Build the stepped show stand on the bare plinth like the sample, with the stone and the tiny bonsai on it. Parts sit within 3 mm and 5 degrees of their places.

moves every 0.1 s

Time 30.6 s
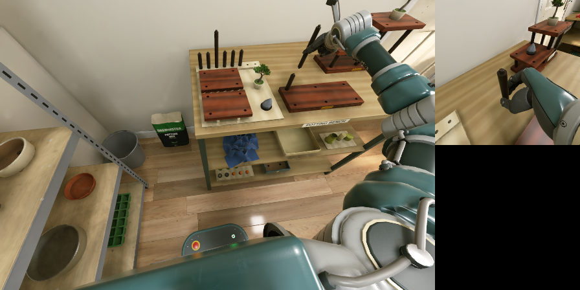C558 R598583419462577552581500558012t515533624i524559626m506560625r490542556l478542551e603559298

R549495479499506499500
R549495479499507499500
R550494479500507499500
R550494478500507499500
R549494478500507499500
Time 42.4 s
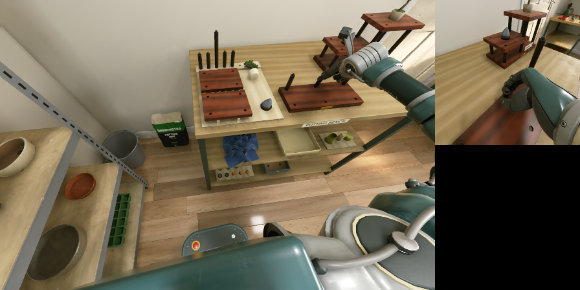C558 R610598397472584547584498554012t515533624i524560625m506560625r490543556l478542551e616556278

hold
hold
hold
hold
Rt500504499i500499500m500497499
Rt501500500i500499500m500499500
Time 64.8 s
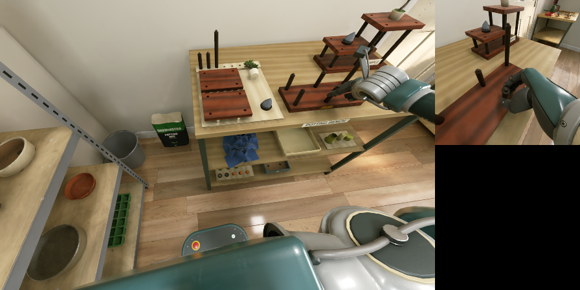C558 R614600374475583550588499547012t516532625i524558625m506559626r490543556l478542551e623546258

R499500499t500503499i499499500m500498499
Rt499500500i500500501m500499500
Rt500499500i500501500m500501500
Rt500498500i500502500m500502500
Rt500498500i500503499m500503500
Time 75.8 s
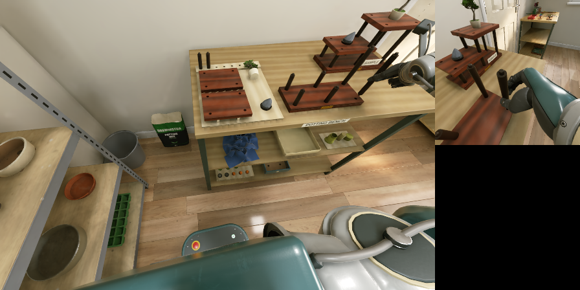C558 R646587379481578559595499532012t515532625i523559625m506560625r490543556l478542551e622547259

R499503498
R498507497t501506498i500498499r500500501l500500501
R498509497t500505498m500496498r500499501
R499508498m500497498r500499502l501499501
R499509499t500507498m500496498l501499501
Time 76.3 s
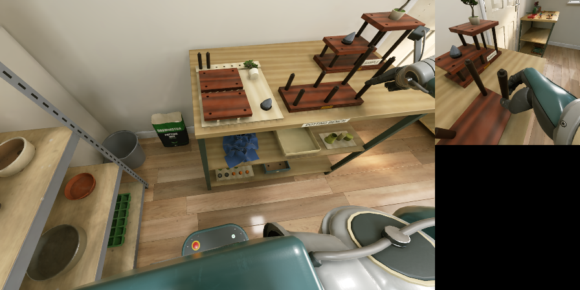C558 R646590379481578559595499532012t516532624i524559625m506559625r490542557l478542552e622547259

R499509499t500508498
R499505499i500497499r500501499
Rl500501499
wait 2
Rt500504499i499499500m500498499
Rt499500500i499500500m500499500l500499501
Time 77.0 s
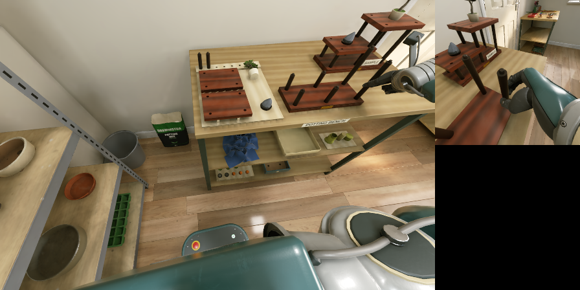C558 R646593379481578559595499532012t516532624i524559625m507560625r490543557l478542551e622547260

Rt500499500i500501500m500501500
Rt500498500i500502500m500502500
Rt500498500i501503500m500503500
Rt500497500i500503500m500503500
Rt500492500i500510500m500508500r500498503l501499502
Rt500488500i500514500m500513500r500499503l501498503
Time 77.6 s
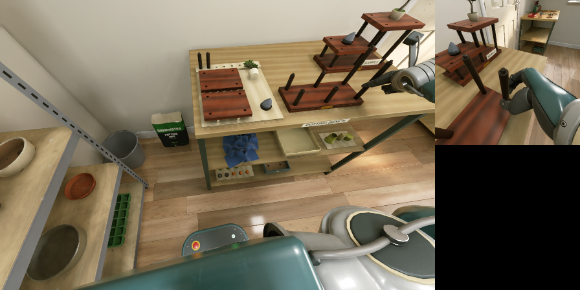C558 R646593379481578559595499532022t516527624i524564625m507564625r490543557l478541552e622547260

Rt500491500i500512500r500498506l501498503
Rr500499505l500499505
Rr500500504l500500504
Rr500500502
R500495495r500500502l501500502
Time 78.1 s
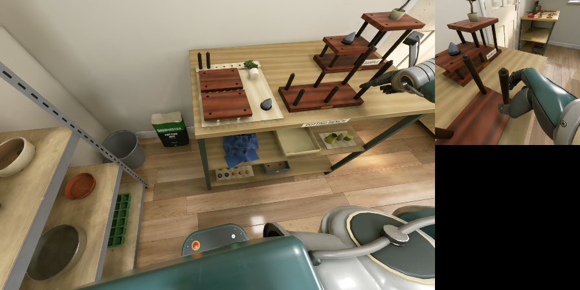C558 R646593379481578559595499532042t515518624i524576625m507576625r490541564l478539558e622547260

R502487489
R497482480500502502500
R486484472499506504500r500499501e503492477
R470490471499510507500
R457496477498513510500
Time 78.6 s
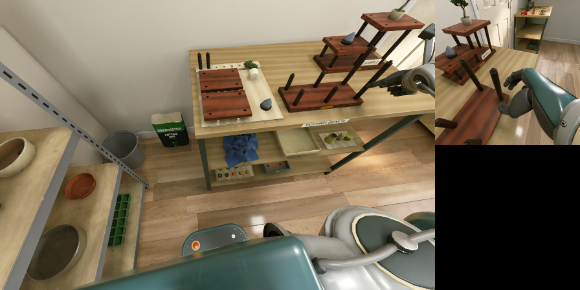C558 R641587368482578560597504524042t516518624i524576625m507576625r490540566l479539560e623543250

R449501483498514512500
R446502487498515512500
R445502489498515512500
R445502490498515512500
R445502490498515512500
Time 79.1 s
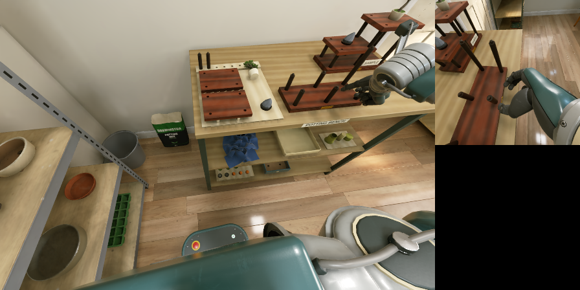C558 R614588361482576563597526497042t516518624i524576625m507576625r490540566l479539560e623544253

R445502489498515512500
R445501489498514512500
R445501489498514512500
R445502489498515512500
R445502489498515512500
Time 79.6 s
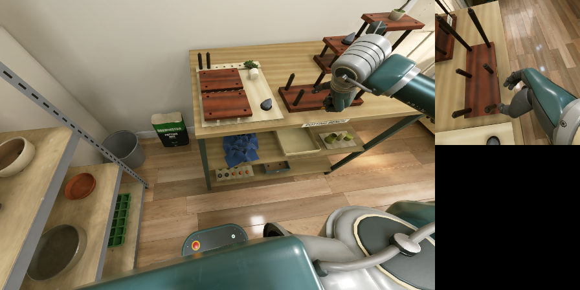C558 R586589355483574565585545471042t516518624i524576625m507576625r490540566l479539560e621550268

R445502489498515512500
R444501489498515512500
R444501489498515512500e481511538
R445501489498515512500e480509536
R446502489498515512500e477508535
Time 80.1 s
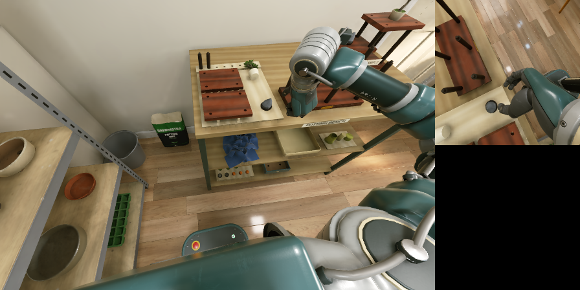C558 R558589350485573567562559448042t516518624i524576625m507576625r490540566l479539560e612557287

R446502488498514512500e476503533
R446502488498514512500e477495530
R447501488499515512500e475492529
R447501490499515512500e473493528
R446501492498515512500e470499528
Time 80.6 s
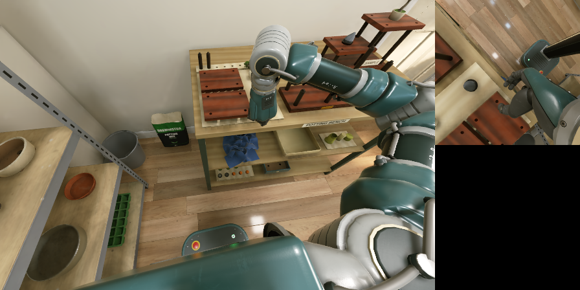C558 R530591344488572568532568434042t516518624i524576625m507576625r490540566l479539560e598556305

R449504497498514511500
R456510506499512509500
R469514510499508507500
R484518508
R496515503
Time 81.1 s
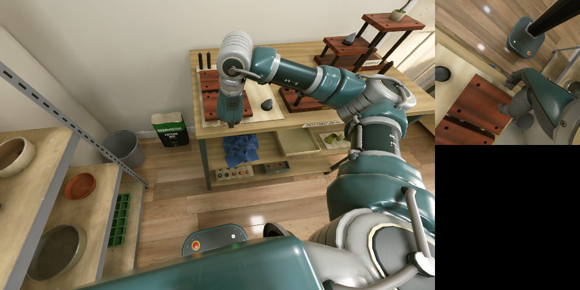C558 R511597347490573568509568428042t516518624i524576625m507576625r490540566l479539560e585560314

R500508500
hold
R499499499
hold
R499503501
R499512505501500500500
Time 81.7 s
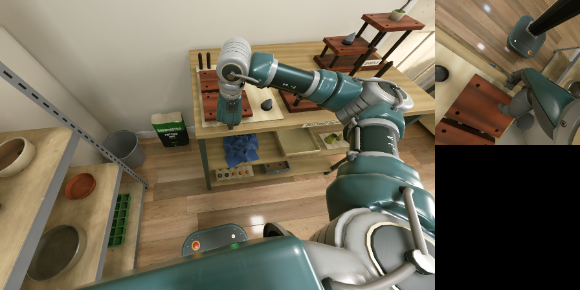C558 R511599347490573568510569428042t516518624i524576625m507576625r490540566l479539560e585561314

R499517507
R499516507
R499512506
R499509506
R498505507
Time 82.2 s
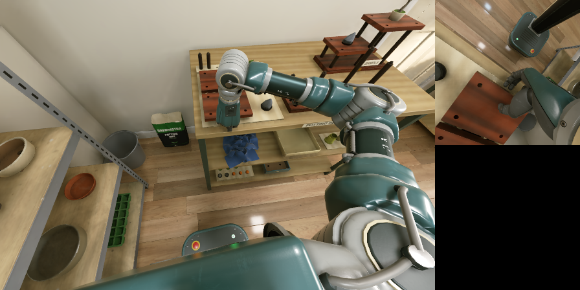C558 R511607352490572568510569428042t516518624i524576625m507576625r490540566l479539560e585565314

R498502508
R498500509
R498499510501500500500
R498497506505500501500
R499495500512501502500m500500501
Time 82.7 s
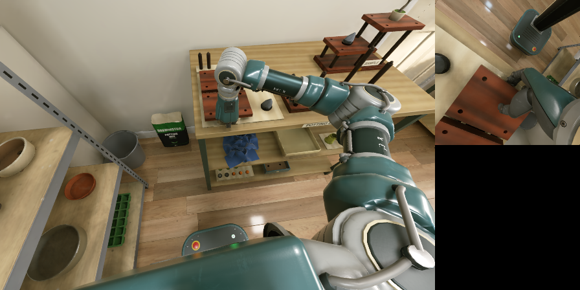C558 R510607357489571570509571430043t516518624i524577625m507576625r490540566l479539560e583565314

R500493495517500502500i499499500
R500492494519500502500i499498500
R500492494519500503500
R499493494519500503500
R499494495518500502500i500498500
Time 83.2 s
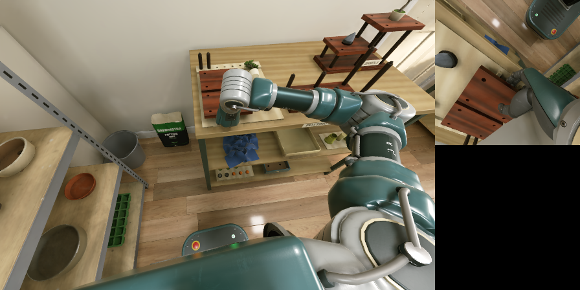C558 R510603355487543589505590457043t516518624i524577626m507577626r490540566l479539560e589566310

R499494495517500502500m499499499e508502494
R500495496513500502500i500498500
hold
hold
Ri500498499m500498499
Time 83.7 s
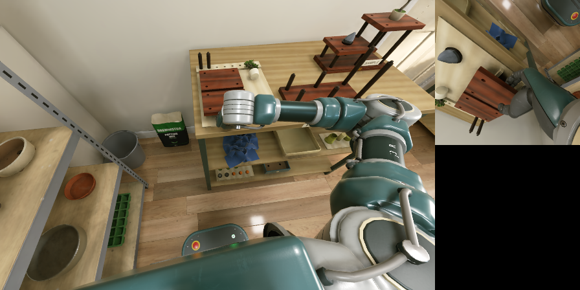C558 R510600355487526596503596474043t516518624i524576626m506577625r490540566l479539560e591567308

hold
Rt499505500i500499500m501500500
R499499499i500501500
hold
Rt500504500
